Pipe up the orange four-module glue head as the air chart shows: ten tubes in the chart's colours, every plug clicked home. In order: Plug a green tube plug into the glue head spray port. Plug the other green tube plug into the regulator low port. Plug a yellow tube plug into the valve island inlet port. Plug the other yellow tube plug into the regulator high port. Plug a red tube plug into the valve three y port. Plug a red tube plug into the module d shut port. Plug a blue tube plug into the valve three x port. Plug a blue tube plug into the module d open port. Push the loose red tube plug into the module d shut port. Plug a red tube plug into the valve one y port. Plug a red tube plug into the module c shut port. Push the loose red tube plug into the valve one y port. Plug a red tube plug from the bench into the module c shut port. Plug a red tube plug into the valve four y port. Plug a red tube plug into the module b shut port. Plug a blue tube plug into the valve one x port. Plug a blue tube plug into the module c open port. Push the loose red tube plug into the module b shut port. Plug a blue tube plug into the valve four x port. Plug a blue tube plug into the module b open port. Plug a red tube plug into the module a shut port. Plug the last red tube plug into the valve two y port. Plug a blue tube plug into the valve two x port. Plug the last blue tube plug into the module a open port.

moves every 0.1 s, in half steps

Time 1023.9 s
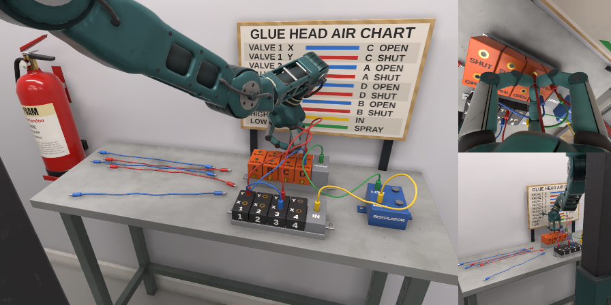C528 R535605448514599508595488472007t500489637i510506636m489506637e497542392

R503512501
R503516501
R501518502
R503520501
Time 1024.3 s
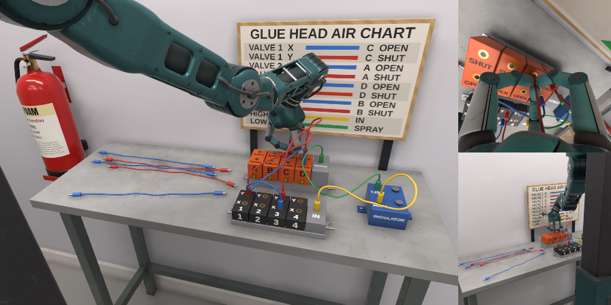C528 R535606448515599509595488472007t500489636i510506636m489506637e497542392

R503524501
R503526501
R503528501
R503528501
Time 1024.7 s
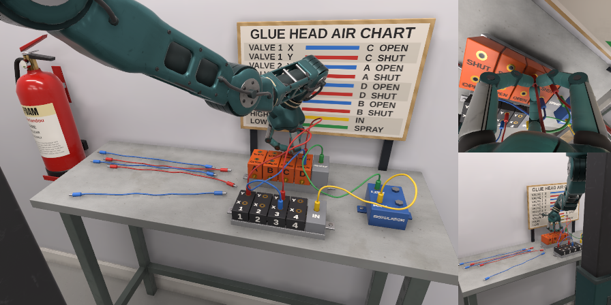C528 R535607449515598509595488472007t500489636i510506636m489506636e498541393

R503528501
hold
R503528501
hold
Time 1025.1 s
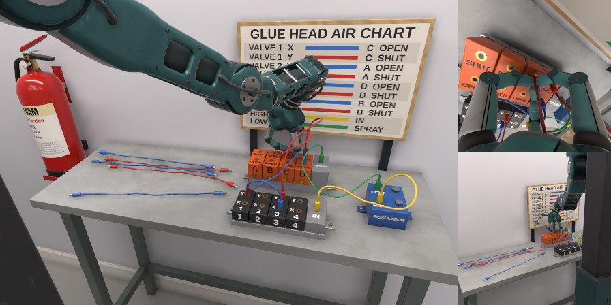C528 R535607449515598509595488472007t500489635i510506636m489506636e498541393

hold
R500514500t500516488i478487480m523487480
R500504500i478487479m523487479
R500502500t500511491i484491485m517490485
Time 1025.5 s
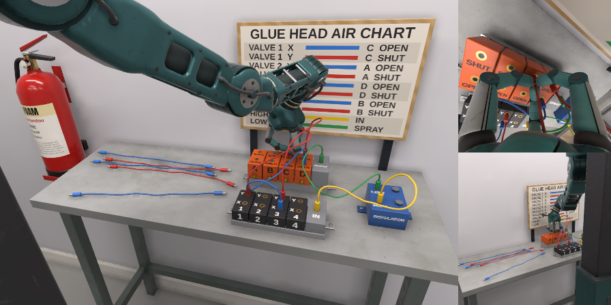C528 R535607449515599509595488472007t500489636i510506636m489506636e497542392

Rt500499498i497498495m503498495
Rt500491501i507504500m493504500
Rt500489501i509505501m491505500
Rt500490502i509505502m490506502
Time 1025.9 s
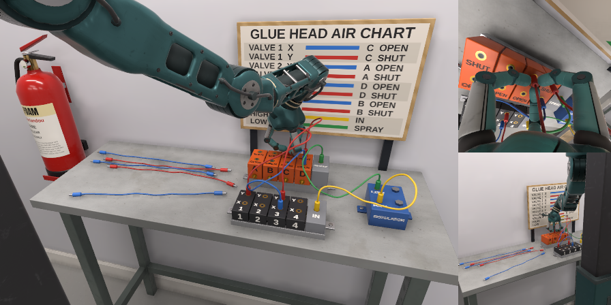C528 R535607449515599508595488472018t500482636i515508636m486508636e497542392

Rt500496501i505503501m494503501
Ri501501500
R500498500t500499500i501501500m497502500
R500490500t500493500i506503500m492505500
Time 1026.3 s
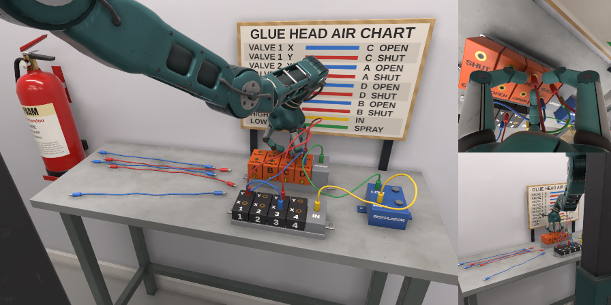C528 R535607449515599509595488472029t500478637i519511637m480512637e497542392

R500478500t500488502i510506503m486508503
R500462500t500486507i514508510m480512510
R496454500t500487511i512507511m480511512
R474460506m484509511
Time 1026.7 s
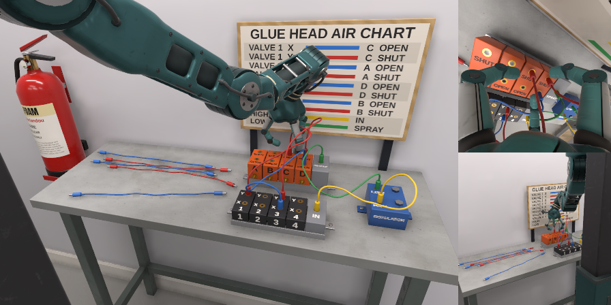C528 R535600449515599509595488472063t500463643i533519645m461522645e497543392

R447474513m491505507
R425486523t500497502m503498502
R413496526t500499500m510494499
R409506527m511494497
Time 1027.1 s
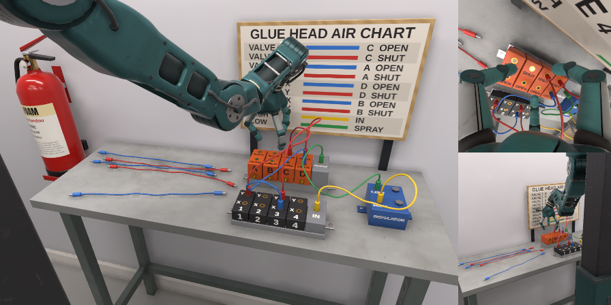C528 R521596453515599509595488472072t500458649i536521648m457525651e488549392

R417508524500502500500
R444498512501514497500
R472486501501528493500
R479486491502546488500
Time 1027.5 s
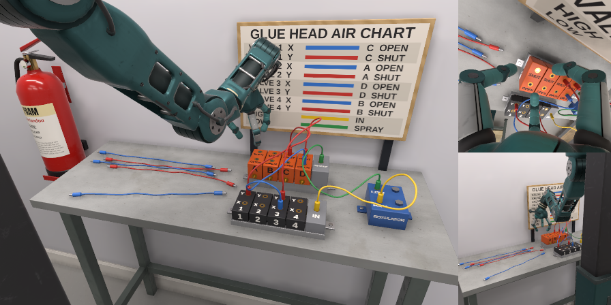C528 R509596456518598507592486463067t500458648i536521648m464521648e480555392

R470492485503560486500t500503497i497498496m503498496
R457504479504568483500t500507493i492496489m508495489
R448514479503568481500t500512489i490494489m511494489
R441526477503568481500t500511491i490494492m510494492
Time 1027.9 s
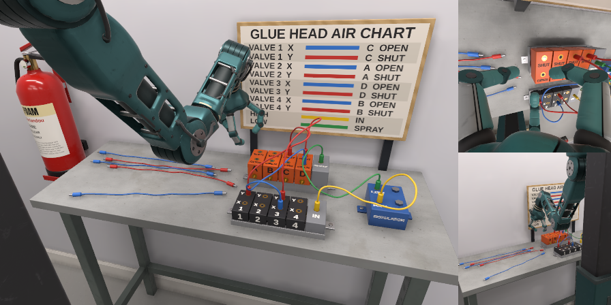C528 R501596452531595498564478426050t500465642i529516639m471517640e469564385

R441534477504568483500i491495497m509495497
R445548477504568483500i495497499m506497499
R454560478503568481500t500502500i495497500m505497500
R467578477503566481500t500503500i496498500m504498500
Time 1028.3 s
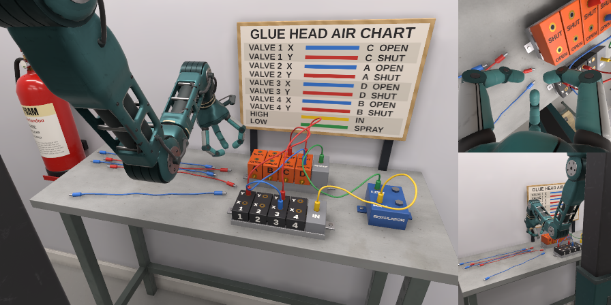C528 R490606446538591483518474405033t500473637i521512636m480512637e457570379

R481588480504562483500t500506500
R494578485504542488500t500503498i498499498m502499498
R502556490502522495500t500508496i491495494m510494494
R504530494t500503500i499500500m501500500
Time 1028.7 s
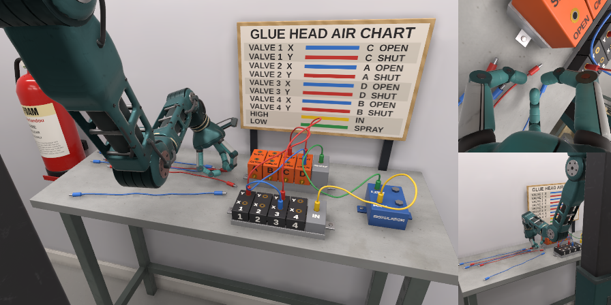C528 R488621443538588472485476404023t500478635i517510635m484509635e453571377

Rt500504498i494497497m506496497
Rt500499502i504502503m495503503
hold
R502502499t500500502i503502503m497502502
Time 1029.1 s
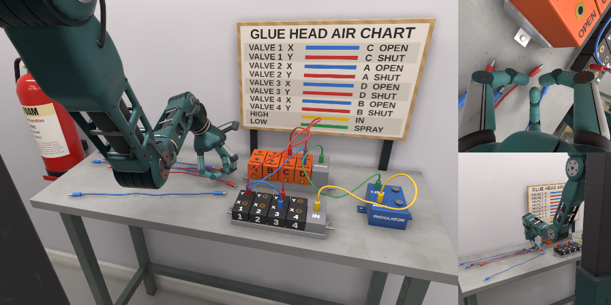C528 R488622443538588472485476404020t500481636i515509635m484509635e453571377

R507514497499502498500
R515526494
R514530492
R512526493
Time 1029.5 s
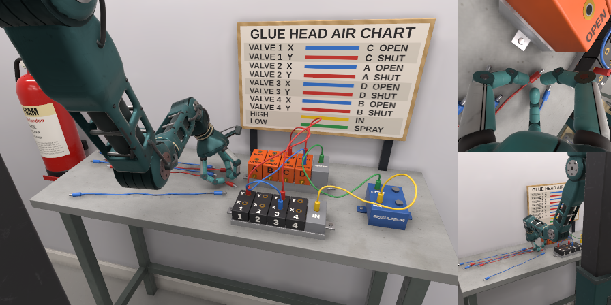C528 R491626442538588471484476404021t500481636i517510637m484509636e454571376

R507520495
R503516497t500503500i497499500m502499500
R501512497t500505500i496497500m504498500
R501512497
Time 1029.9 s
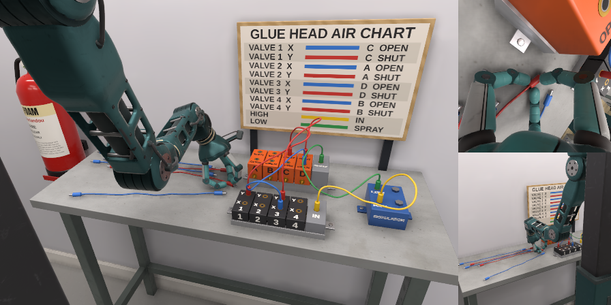C528 R491629441538588472484476404017t500484636i515509637m485509636e454571376

Rt500504501i495497500m503498501
R502512499t500499500m503498501
Rm499500501
Ri496497500
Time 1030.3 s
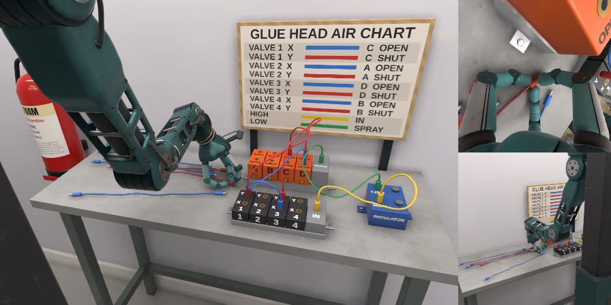C528 R491629441538588472484476404014t500485637i513508636m487508637e454571376

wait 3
Ri496498501
hold
Rt500501499i498499499m502499499
Rt500503498i496498498m504497497
Rt500505497i494497496m506496496
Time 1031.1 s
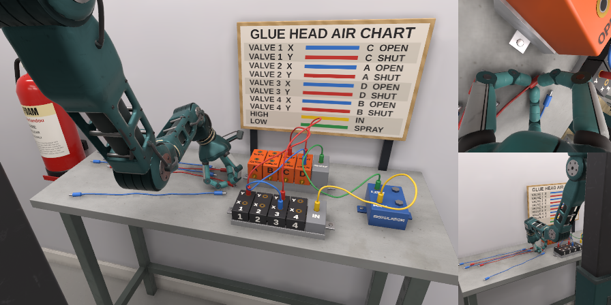C528 R491629441538588472484476404013t500485636i513507635m487508636e454571376

hold
Ri495497498
Ri498499501
hold
R503510501i500500502
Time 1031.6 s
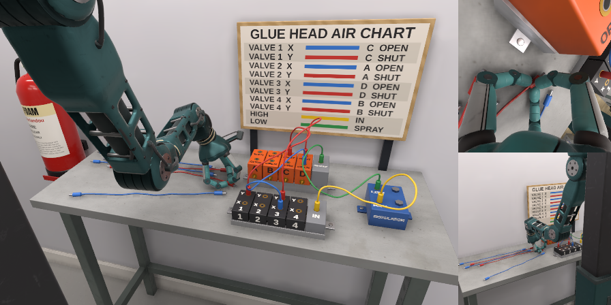C528 R491629441538588472484476404009t500486636i509505632m487507635e454571376

R502498499
R502484499501502497500
R502462499505502496500t500504497i500500502m506496496
R502440499509500496500t500503498i502501502m504497497
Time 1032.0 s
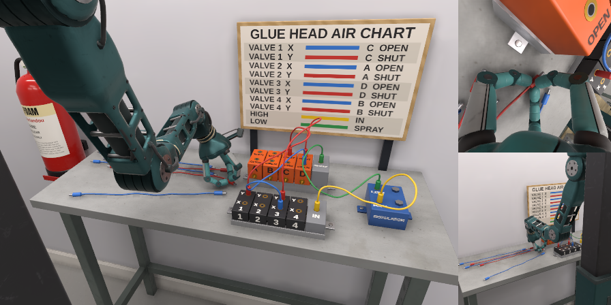C528 R492626441539588472483477404009t500486636i509505634m487507636e454572375

R502414495514500496500m504496497
R507396491516502496500m504496497
R514388488514502496500i500500501m505496496
R520388485514502498500t500504498m505495496
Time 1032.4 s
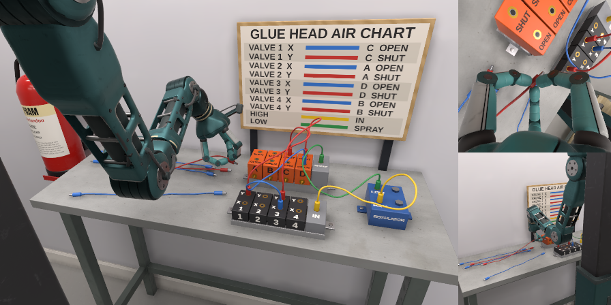C528 R493606439541590482482488402010t500486636i510506634m488507636e454573371

R528390479519506503500t500504497i498499500m505495495
R536394472524510510500m505495495
R549402462530514515500m505495495
R559410454539516521500i499499500m505495495
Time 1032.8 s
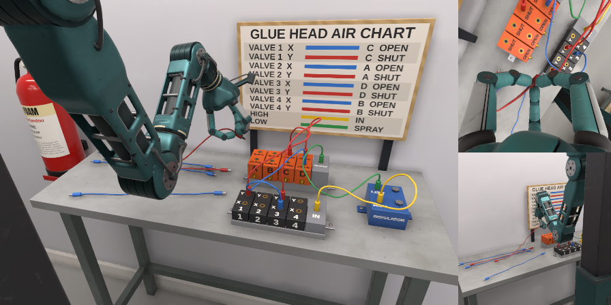C528 R500584434535594496477505403010t500486636i510506635m488507636e458573371

R572428444543518525500m505495495
R582452437545520529500m505495495
R589484432544522532500m505494495
R589514432543524534500t500503498i502501502m504496497
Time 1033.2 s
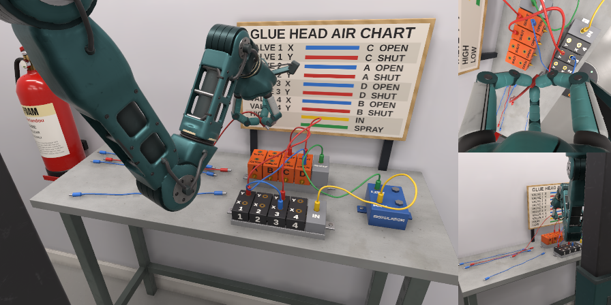C528 R516573423517596523460528413010t500486636i510506635m488507636e469573363

R581546436541524537500m504495497
R571570442541522535500m504495497
R557590455538520534500i501500501m504495496
R544600466536518535500m504495496
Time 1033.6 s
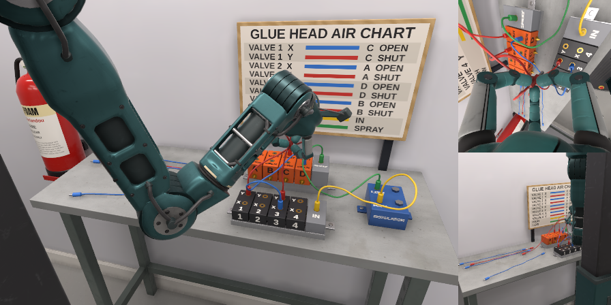C528 R530586411498587549439538430010t500486636i511506636m488507636e468576350

R533610475528516531500t500504497i499499499m504495495
R523610482520512526500t500504498i495497497m506497497
R511590491510506518500i495497496m506497496
R505562496502502510500t500505498i495497497
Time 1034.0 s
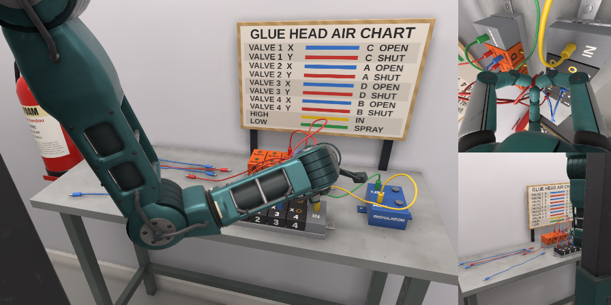C528 R535607408486576563426534442009t500486636i509505634m488507636e466576347

R500532500
Rt500503498i500500501m504498497
hold
Ri501501502
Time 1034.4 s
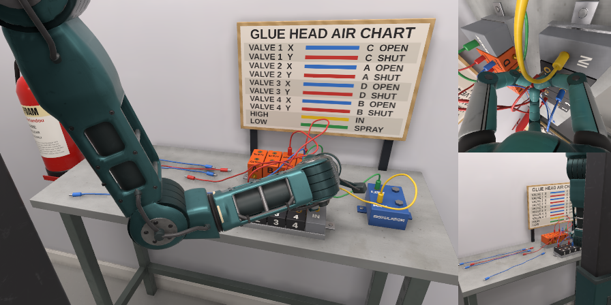C528 R535611408485576563426533442007t500486636i507504633m488507637e467576347

R500500500
R500502500
R502506495497504503500
R501512493498506505500
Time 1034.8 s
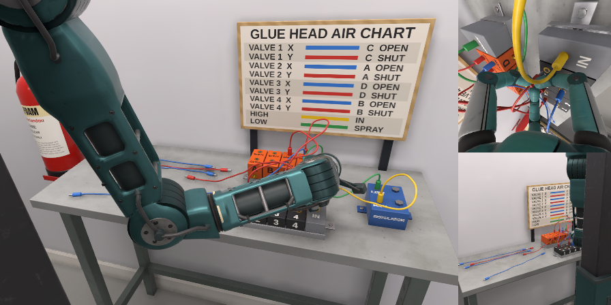C528 R536612407485577562425532442008t500486636i507504634m488507637e467576347

R498512496498506505500
R496508500
R495504504
R495504504
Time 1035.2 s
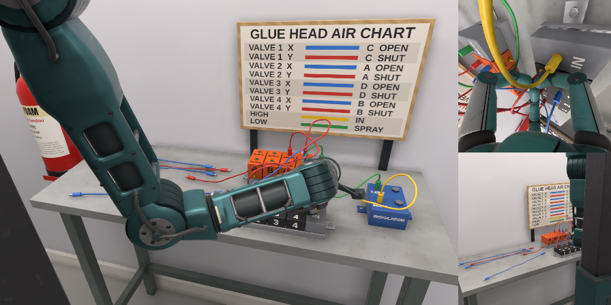C528 R535613407485577562423530444008t500486636i507504634m488507637e466576347

R495504504
R495504504
R497504503
R498504501t500504497i499500500m506497496
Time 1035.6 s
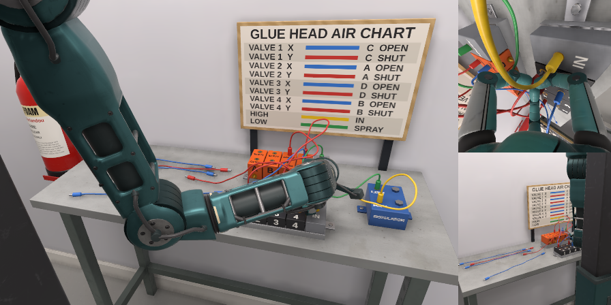C528 R534614408485577562423530444008t500486636i507504633m487507637e465576347

R501504497t500505497i499499500
R502504495i498499500m507496496
R504504494497500499500
R504502494493500499500
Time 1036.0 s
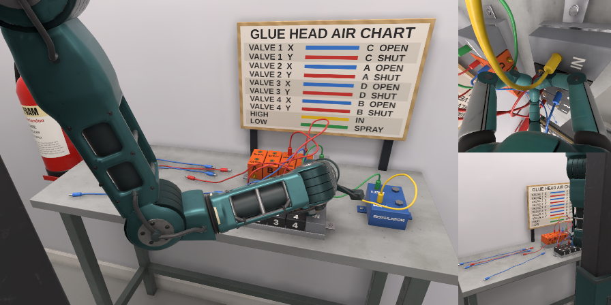C528 R535614407485577562423530444007t500486636i506504633m488507637e465576347

R503502492490500498500
R503504492488500498500
R504504494488500496500
R504504494488500496500
